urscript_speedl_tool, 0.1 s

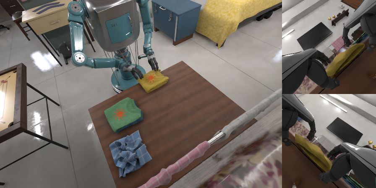R -96 700 648, 55 62 -55, 44 -78 -44, 61, tips 15 10 125, 21 85 126, 4 86 125. L 19 700 716, 22 62 -75, -18 78 60, 61, tips 15 -10 124, 21 -85 125, 4 -86 125. Base. Camera 1430, -10 81 58, 99 12 0

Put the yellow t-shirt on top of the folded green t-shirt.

speedl(in_tool([-0.004, 0.026, 0.042, 0.00, 0.00, 0.00]), a=5) # right
rq_move(115) # right
set_thumb([0.010, 0.075, 0.001]) # right
set_index([0.002, -0.047, 0.000]) # right
set_middle([0.000, -0.040, 0.000]) # right
speedl(in_tool([0.010, -0.024, 0.035, 0.00, 0.00, 0.00]), a=5) # left
rq_move(89) # left
set_thumb([0.000, 0.000, 0.000]) # left
set_index([0.000, 0.000, 0.000]) # left
set_middle([0.000, 0.000, 0.000]) # left
set_base([0.000, 0.000, 0.00])
